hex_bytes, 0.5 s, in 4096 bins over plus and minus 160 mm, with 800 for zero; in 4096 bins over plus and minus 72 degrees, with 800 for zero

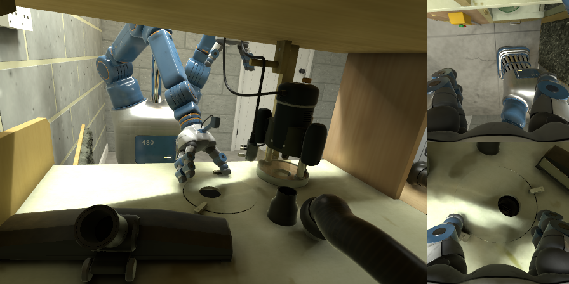R 8 256 559, 40 70 -60, -73 -16 -67, 108, tips 0 -64 117, 15 67 117, -15 67 117. L 54 4 852, 0 100 0, -96 0 -27, 115, tips 0 72 116, 15 -71 117, -15 -71 117. Camera 306, 3 31 95, 100 -9 0

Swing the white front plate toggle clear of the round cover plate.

79E7C67998008008000158007E37F28008008008008008007FF800800800800800000800800800800800800800800800
